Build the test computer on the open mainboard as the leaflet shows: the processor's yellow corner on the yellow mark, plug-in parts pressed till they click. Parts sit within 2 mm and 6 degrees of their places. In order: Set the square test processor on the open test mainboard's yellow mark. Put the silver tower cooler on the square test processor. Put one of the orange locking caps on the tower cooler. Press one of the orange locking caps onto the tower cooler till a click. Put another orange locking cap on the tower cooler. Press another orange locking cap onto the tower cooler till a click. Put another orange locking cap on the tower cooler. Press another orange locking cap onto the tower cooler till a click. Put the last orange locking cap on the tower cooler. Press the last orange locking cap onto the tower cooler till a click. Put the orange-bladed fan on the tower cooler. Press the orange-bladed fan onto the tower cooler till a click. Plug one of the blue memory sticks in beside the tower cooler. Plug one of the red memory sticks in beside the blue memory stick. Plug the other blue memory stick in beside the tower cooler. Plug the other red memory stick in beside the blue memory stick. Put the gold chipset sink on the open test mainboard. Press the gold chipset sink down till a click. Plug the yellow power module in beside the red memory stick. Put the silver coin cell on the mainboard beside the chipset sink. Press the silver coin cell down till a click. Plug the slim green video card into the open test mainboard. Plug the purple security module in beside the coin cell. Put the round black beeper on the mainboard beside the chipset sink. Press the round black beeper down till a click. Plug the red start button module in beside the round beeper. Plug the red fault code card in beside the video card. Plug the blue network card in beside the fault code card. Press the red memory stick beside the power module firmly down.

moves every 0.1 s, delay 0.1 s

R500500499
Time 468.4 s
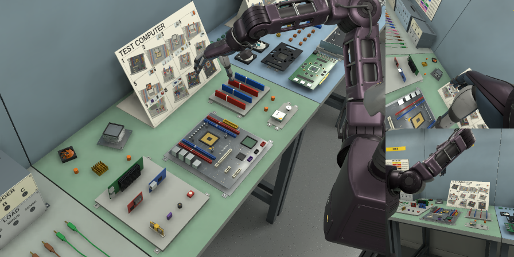C546 R515679474500600500404500528081t513490603i518589604m503590605r489590602l476588586e604635478

Rm500499500
Ri498500500m500484499r500491501l500498501
Ri496500500m500463488r500464495l502480506
Ri496500500m501453468r502446473l505455497
Ri497500500m502464463r502456456l506448473
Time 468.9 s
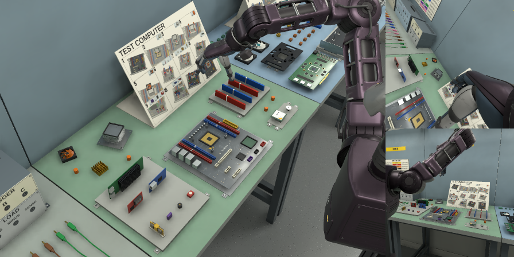C546 R515679474500600500404500528073t513490603i515589604m503563600r489566602l477576590e604635478

Rm502483472l504466460
hold
Rm500498494l500500487
Rm500500496r500500498l501500498
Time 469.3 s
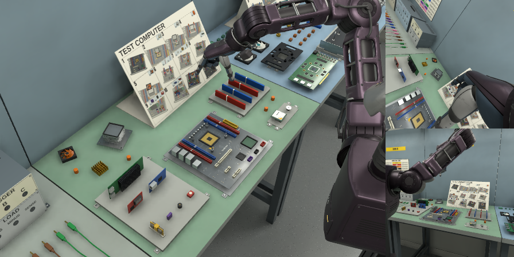C546 R515679474500600500404500528060t513489603i513589604m505536566r491533560l482532553e604635478

Rr500500498l500500498
hold
Rr500500498e500496502
Re500493502
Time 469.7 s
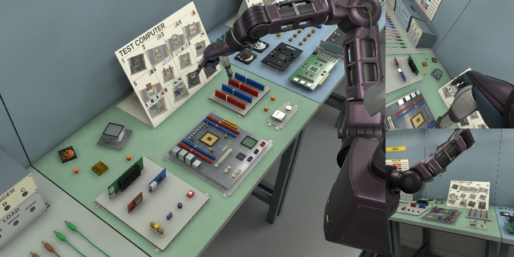C546 R515679474500600500404500528061t513489603i513589604m505537562r491533558l482532551e604635478

Re500491503
R500501499r500500499e499490503
Re499488504
Rr500501499e499486504
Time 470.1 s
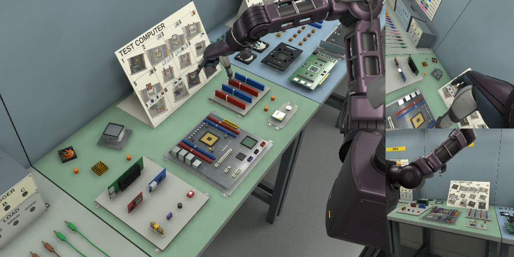C546 R515679474500600500404500528061t513489603i513589604m505537562r491533556l482532550e603631479

Re498485504
Re497485504
Re497484504
Re497483504
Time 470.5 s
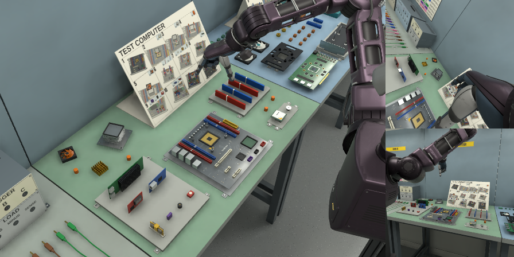C546 R515679474500600500404500528061t513489603i513589604m505537562r491534556l482532550e602625481

Re496483504
Re495483504
Re495484504
Re495485504
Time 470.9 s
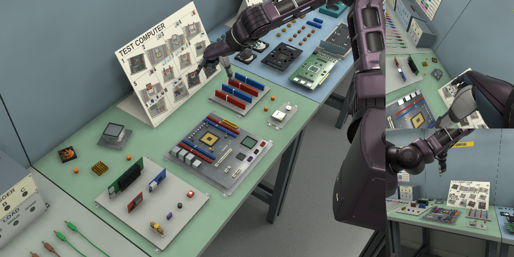C546 R515679474500600500404500528061t513489603i513589604m505537562r491534556l482532550e600617482

Re495485504
R500499498e495487504
Re496489503
Re496491503
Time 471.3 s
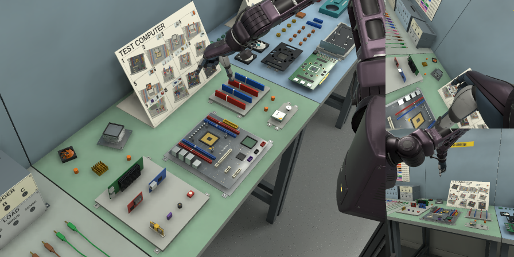C546 R515679474500600500404500528061t513489603i513589604m505537562r491534556l482532550e598611483

Re497493503
R500499499
Re500497501
hold
